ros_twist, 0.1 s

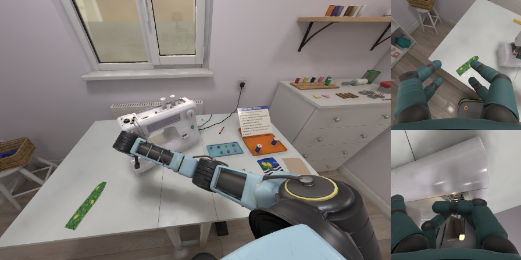R 644 -64 862, 54 -16 -83, 28 96 0, 54, tips 18 -92 115, 19 -22 94, -19 12 131, -19 -12 131. L 474 292 1079, 64 5 -77, 9 -100 0, 51, tips 19 34 131, 19 -33 131, -19 -33 131, -19 33 131. Base. Head -34 40. Camera 124 -46 1373, 63 -43 -65, -57 -82 0

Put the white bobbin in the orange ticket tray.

right_twist: {linear: {x: 0.004, y: -0.005, z: -0.044}, angular: {x: 0.00, y: 0.00, z: 0.00}}
right_gripper: {position: 0.054}
right_thumb: {thumb_x: 0.000, thumb_y: 0.000, thumb_z: 0.000}
right_index: {index_x: 0.000, index_y: 0.003, index_z: -0.023}
right_middle: {middle_x: 0.000, middle_y: 0.000, middle_z: 0.000}
right_ring: {ring_x: 0.000, ring_y: 0.000, ring_z: 0.000}
left_twist: {linear: {x: 0.000, y: 0.000, z: 0.000}, angular: {x: 0.00, y: 0.00, z: 0.00}}
left_gripper: {position: 0.051}
left_thumb: {thumb_x: 0.000, thumb_y: 0.000, thumb_z: 0.000}
left_index: {index_x: 0.000, index_y: 0.000, index_z: 0.000}
left_middle: {middle_x: 0.000, middle_y: 0.000, middle_z: 0.000}
left_ring: {ring_x: 0.000, ring_y: 0.000, ring_z: 0.000}
cmd_vel: {linear: {x: 0.000, y: 0.000}, angular: {z: 0.00}}
head: {pan: 0.00, tilt: 0.00}
